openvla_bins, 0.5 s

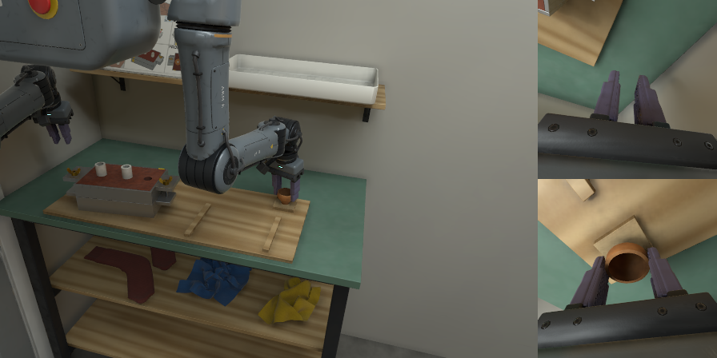R 51 41 1181, 4 81 58, -81 -32 50, 51. L -626 -123 1195, -7 70 71, -100 0 -10, 22. Base. Camera 651, 5 -88 -47

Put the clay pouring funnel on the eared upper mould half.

128 120 123 128 128 128 110 128 128 128 128 128 128 60 128 128 128
